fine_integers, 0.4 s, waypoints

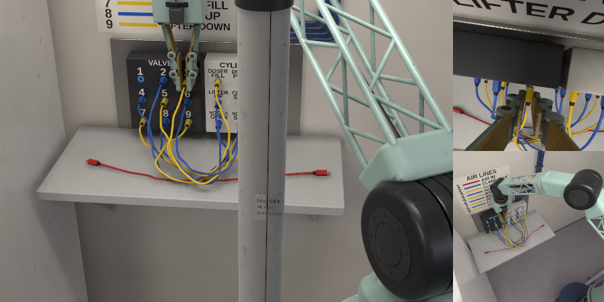R 904 455 190, 5 0 -100, -1 -100 0, 12. Camera -681 174 856, 87 10 -48, 11 -99 -1
90430,45527,18985,31388,-178,728,1217

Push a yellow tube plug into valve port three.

91773,45557,18961,31378,24,824,0
